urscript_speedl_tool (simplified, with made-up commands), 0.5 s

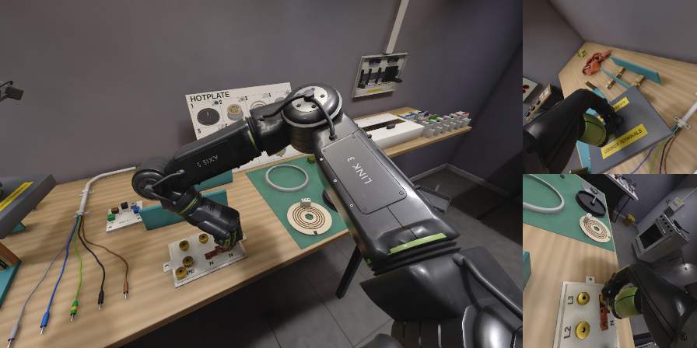R -85 428 320, 0 100 0, 100 0 -5, 0, tips 13 42 122, 25 57 125, 6 51 122, -10 40 61, -21 40 55. L -542 276 315, 0 100 -1, 99 0 16, 9, tips 15 -35 124, 24 -59 125, 6 -58 125, -10 -43 56, -22 -41 51. Base. Head -32 36. Camera 1323, 0 59 81, 100 0 0

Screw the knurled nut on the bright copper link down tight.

right: speedl(in_tool([0.003, 0.005, 0.002, -0.01, 0.00, 2.24]), a=5)
right: rq_move(255)
right: set_thumb([-0.002, -0.017, 0.007])
right: set_index([0.002, 0.008, 0.003])
right: set_middle([0.001, 0.008, 0.004])
right: set_ring([0.000, 0.001, -0.006])
right: set_little([-0.001, 0.001, -0.006])
left: speedl(in_tool([0.000, 0.002, -0.001, 0.00, 0.00, 0.00]), a=5)
left: rq_move(255)
left: set_thumb([0.000, 0.000, 0.000])
left: set_index([0.000, 0.000, 0.000])
left: set_middle([0.000, 0.000, 0.000])
left: set_ring([0.000, 0.000, 0.000])
left: set_little([0.000, 0.000, 0.000])
set_base([0.000, 0.000, 0.000])
set_head([0.00, 0.00])
